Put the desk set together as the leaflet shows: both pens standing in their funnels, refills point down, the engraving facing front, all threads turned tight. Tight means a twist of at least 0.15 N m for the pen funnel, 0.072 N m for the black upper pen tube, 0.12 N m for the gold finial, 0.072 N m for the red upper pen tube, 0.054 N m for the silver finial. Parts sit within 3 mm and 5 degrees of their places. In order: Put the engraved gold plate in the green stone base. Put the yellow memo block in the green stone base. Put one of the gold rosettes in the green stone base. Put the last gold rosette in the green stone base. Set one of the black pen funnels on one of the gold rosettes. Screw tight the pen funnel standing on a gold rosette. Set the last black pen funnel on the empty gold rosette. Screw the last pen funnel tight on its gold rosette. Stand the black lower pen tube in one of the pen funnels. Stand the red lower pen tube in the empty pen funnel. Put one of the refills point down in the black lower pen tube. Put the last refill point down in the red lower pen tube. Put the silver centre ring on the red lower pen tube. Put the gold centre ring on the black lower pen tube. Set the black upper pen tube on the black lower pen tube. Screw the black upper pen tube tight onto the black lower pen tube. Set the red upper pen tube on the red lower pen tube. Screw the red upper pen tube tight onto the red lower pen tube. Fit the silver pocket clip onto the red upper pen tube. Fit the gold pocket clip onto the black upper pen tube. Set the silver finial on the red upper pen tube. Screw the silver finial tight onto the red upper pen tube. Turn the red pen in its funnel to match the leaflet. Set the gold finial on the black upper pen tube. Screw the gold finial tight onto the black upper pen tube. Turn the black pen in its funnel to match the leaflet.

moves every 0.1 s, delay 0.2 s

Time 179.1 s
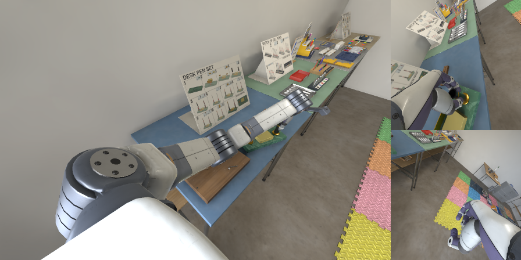C544 R630587235499600500577500564011t518528607i518566608m506543574r490540566l479539559e607540136 L599627388500600500460500409013t517466623i523439625m506437626r490460561l479460555e516598330 E551543

L499500500499551499500
L499499500499547499500
L499499500500542499500r499499499l500499499
L500499500500537500500t499487496i499507498m500510496
L500499500499524500500t500495499i500503499m500504499r500500499
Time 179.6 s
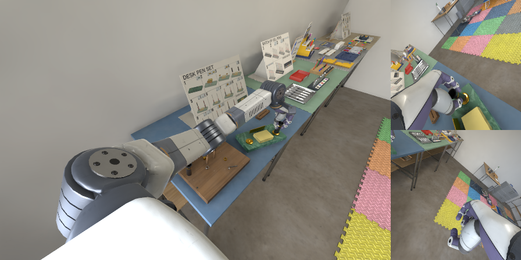C544 R630587235499600500577500564011t518528607i518566608m506543574r490540566l479539559e607540136 L599627388500600500401500485013t515466623i523439625m505437626r490459557l479460552e512591338 E551543

Lt500501500i500499500m500499500r501501500l500501501
Lt500502500i500496500m500497500
L500500500500497500500t500504500i500495500m500495500
L500500499500484500500t500506500i500493500m501495499r500500503l501501503
L500500499500470500500t500506500i500495500m501497499r499501504l501501504
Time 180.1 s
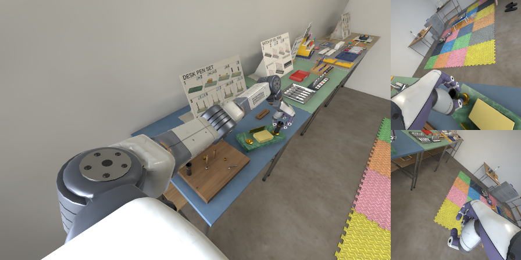C544 R630587235499600500577500564011t518528607i518566608m506543574r490540566l479539559e607540136 L599627388500600500401500513018t515469624i523437625m505435626r491459557l478460552e516583339 E551543

L500501499500462500500t500503500r499500507l500500503e483535492
L500500500500455500500l500500502
L501500499500450500500m500501500l500500502
L502500499500448500500r500500502l501501502
L502500499500448501500t500493500i500507500m500508500r500500502l500500503
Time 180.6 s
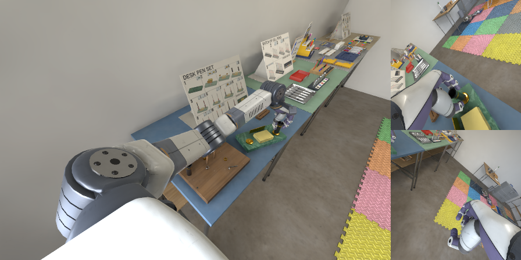C544 R630587235499600500577500564011t518528607i518566608m506543574r490540566l479539559e607540136 L599627388500600499413500451028t515474624i523431625m506431625r490460564l478461556e510599335 E551543

L502500500500447501500t500498500i500501500m500501500e528489485
L502500500500449501500t500491498i500504499m500504498r500500499l500499500
L501500500500455501500t501487496i499505498m500506497r500500497l501500497
L501500499500460501500t501484495i499507498m500508497l501499497
L501500499500469502500r500500497
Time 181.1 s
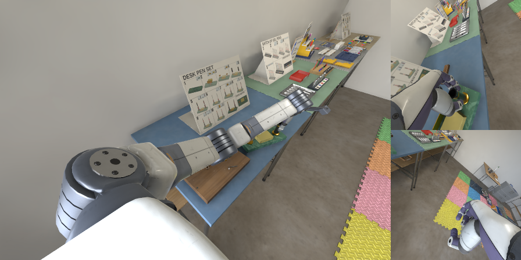C544 R630587235499600500577500564011t518528607i518566608m506543574r490540566l479539559e607540136 L599627388501600499481499402021t515470624i523434625m506434625r490460566l478461559e520596328 E551543

L500499499500485502500t502487496i499507498m500508497r500500497l501499498
L500499499500504501500t502487496l500500498
L499499500500524500500i499508498m500509497r500500497l500500498
L499500500500538500500r500500497l500500498
L499500499500545500500l500499498
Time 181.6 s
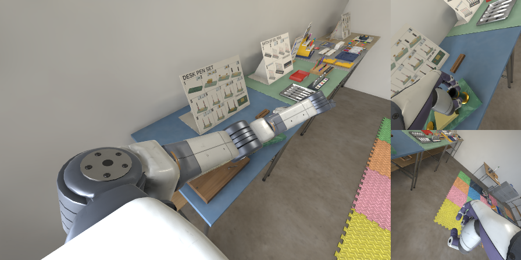C544 R630587235499600500577500564011t518528607i518566608m506543574r490540566l479539559e607540136 L599628388500600499515499401014t516465623i523436624m506436624r490460561l479460555e527590325 E551543

L499500499500549499500e463521519
L499500499500552499500t500487495r500499498l500499498
L499500499500553499500
L500500500500552499500
L500500500499550500500t500487496r500499499
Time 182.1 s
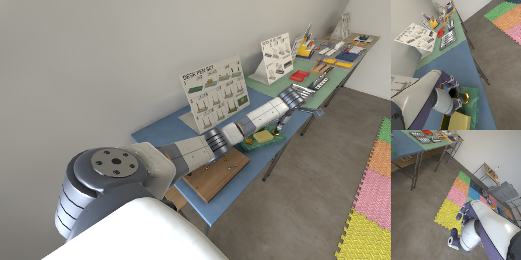C544 R630587235499600500577500564011t518528607i518566608m506543574r490540566l479539559e607540136 L599627387500600500441500419014t516465623i524437625m506436625r490460558l478459552e512599332 E551543

L500499499499546500500
L500499499500540499500
L500500499500535499500t500490497i499505499m500506498
L500499499500521499500t500496499i500501500m500502500
Lt500501500i500499500m500499500
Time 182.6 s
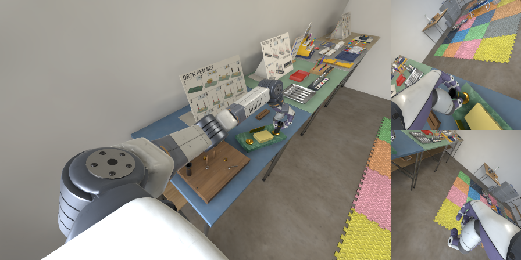C544 R630587235499600500577500564011t518528607i518566608m506543574r490540566l479539559e607540135 L598628388500600500400500500014t515466623i523437624m506436625r490458556l478459551e514586339 E551543

Lt500503500i500496500m500497500
L500500499500497501500
L500501499500483501500i500498500
L500501499500468500500
L500501499500459500500i500501500e484536491
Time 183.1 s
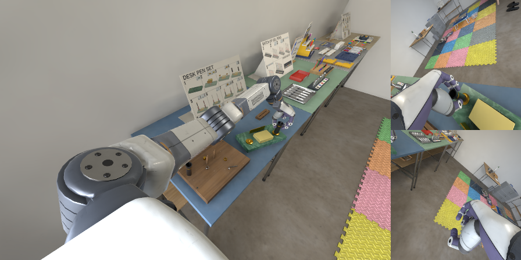C544 R630587235499600500577500564011t518528607i518566608m506543574r490540566l479539559e607540136 L599627388500600500401500511021t515469623i523434625m506434625r490458556l478459551e516584339 E551543

L500500500500455500500t501501500r500501502l500501501
L501500499500451500500t500502500i500499500l500501502
L502500499500449500500i500499500
L502500499500448501500t499499501i500503501m500499500r500501508l501502507e520498486
L501500500500447501500i500503501
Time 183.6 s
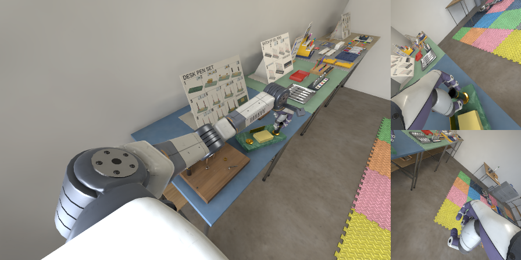C544 R630587235499600500577500564011t518528607i518566608m506543574r490540566l479539559e607540136 L599627387500600500425500434023t515471623i523434625m506433625r491459558l478460553e511600333 E551543

L501500501500449501500t500498501i500504500
L501500500500456501500t500496500i500501499
L501500500500461502500t500496500
L500500500500471502500t500498500i500502500m500501500
L499499500501486501500t501494498i499506499m500504499r500499499l500499499
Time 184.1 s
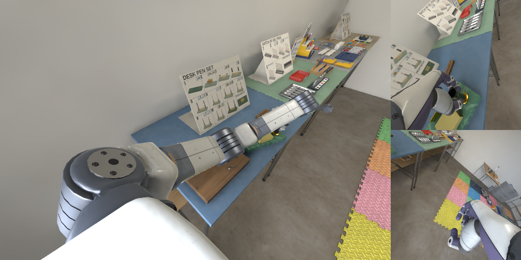C544 R630587235499600500577500564011t518528607i518566608m506543574r490540566l479539559e607540136 L600628387501600499505499400019t515468624i524436625m506432625r491460566l479461559e528589325 E551543

L499499500501506500500t502487495i499510498m500507498r500500497l501500497
L498500500500526500500t501488496i498509498
L498500500500539500500t501487495i498509497r500500497l501500497
L498500500500546500500t500486495i498509497m500506498r500500497l500500497e462528518
L498500500500550500500t500485495i498510497
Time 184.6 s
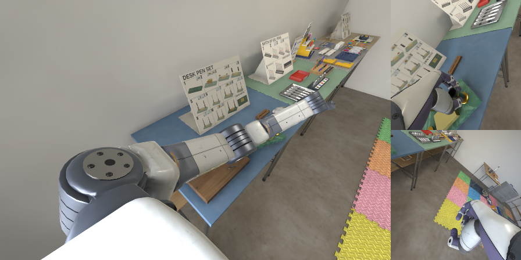C544 R630587235499600500577500564011t518528607i518566608m506543574r490540566l479539559e607540136 L600628387500600500499500400014t516465623i524437626m506435624r491460563l479461557e523594327 E551543

L498500500500553500500t500484495i499511497m500507498r499500497l500500498
L498500500500553499500r499500497l500499498
L498499501500553499500
L499499501500551499500t501483494i498510497m500509497r500499498
L500500501500546499500l500499499
